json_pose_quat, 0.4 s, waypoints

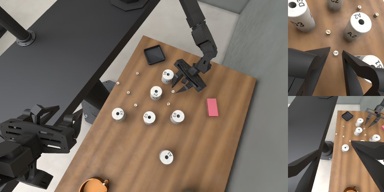R 311 -137 306, -18 64 -75, 91 40 12, 66. L 502 169 47, -21 -52 -83, -92 38 -1, 27. Camera 521 -93 676, -18 24 -95, 84 54 -3
{"right": {"position": [0.311, -0.137, 0.306], "rotation": [0.260, -0.495, -0.794, -0.238], "gripper": 0.066}, "left": {"position": [0.502, 0.169, 0.047], "rotation": [0.240, 0.532, -0.795, 0.165], "gripper": 0.027}}

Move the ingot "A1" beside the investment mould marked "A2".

{"right": {"position": [0.310, -0.137, 0.306]}, "left": {"position": [0.499, 0.169, 0.042], "rotation": [0.237, 0.512, -0.812, 0.150]}}
